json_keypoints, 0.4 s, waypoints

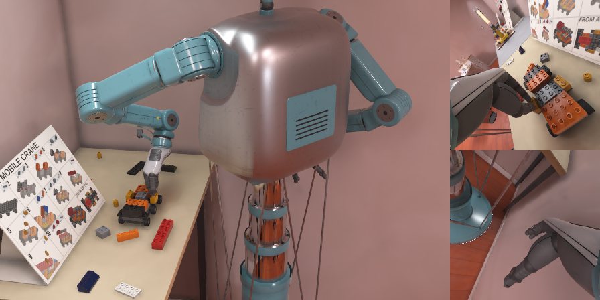R 92 -275 -12, -28 -30 -91, 87 33 -37, 96, tips 15 -12 123, 21 106 124, 4 106 125. L 216 282 75, 0 1 -100, 68 -73 0, 0, tips 15 -33 125, 17 -52 124, 6 -43 74. Base. Camera -1142 999 982, 72 -53 -45, -59 -80 -1
{"right": {"points": [125.7, -239.1, 97.6, 42.0, -294.6, 9.9, 142.5, -256.4, -33.5], "thumb": [15.0, -12.0, 123.1], "index": [21.2, 105.7, 124.2], "middle": [4.0, 106.2, 125.3]}, "left": {"points": [215.8, 280.4, 195.3, 223.1, 274.1, 75.3, 209.3, 289.0, 75.4], "thumb": [15.1, -32.5, 124.6], "index": [16.6, -52.3, 124.4], "middle": [6.5, -43.3, 74.2]}, "base": [0.0, 0.0, 0.000]}

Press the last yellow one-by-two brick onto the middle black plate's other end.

{"right": {"points": [126.5, -238.2, 98.0, 42.7, -293.7, 10.5, 143.2, -255.6, -33.1], "thumb": [15.0, -11.9, 123.1], "index": [21.2, 105.6, 124.3]}, "left": {"points": [214.7, 282.7, 194.1, 221.8, 275.8, 74.1, 208.2, 290.5, 74.1], "thumb": [16.1, -41.3, 121.9], "index": [17.8, -47.5, 122.2], "middle": [6.5, -43.3, 71.2]}}
